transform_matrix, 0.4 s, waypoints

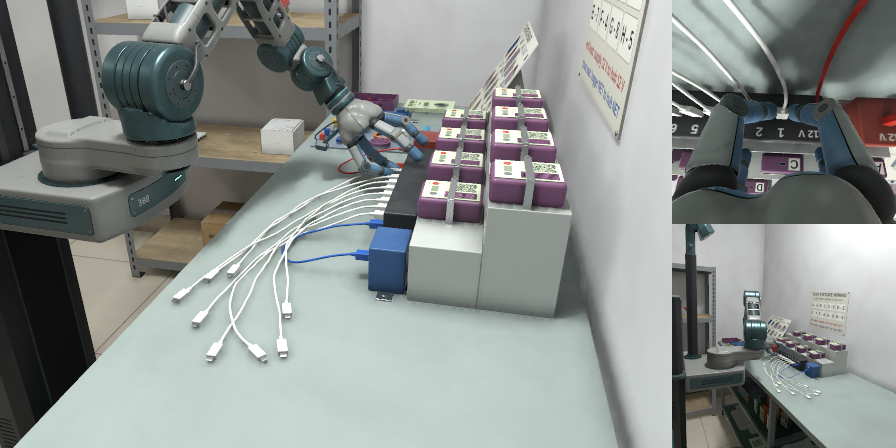R 537 349 854, 70 0 -72, 48 75 46, 87, tips 0 -23 156, 19 0 158, 0 83 157, -87 0 158. Base. Camera 743 -795 1276, -26 86 -44, 96 28 -1
matrix: -0.538 0.475 0.696 0.537 0.663 0.749 0.001 0.349 -0.521 0.462 -0.718 0.854; gripper: 0.087; thumb: 0.000 -0.023 0.156; index: 0.019 0.000 0.158; middle: 0.000 0.083 0.157; ring: -0.087 0.000 0.158
base: 0.000 0.000 0.000

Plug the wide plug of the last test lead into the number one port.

matrix: -0.538 0.475 0.697 0.541 0.663 0.749 0.001 0.349 -0.521 0.462 -0.717 0.856; gripper: 0.072; thumb: 0.000 -0.016 0.153; index: 0.012 0.000 0.155; middle: 0.000 0.083 0.158; ring: -0.087 0.000 0.157
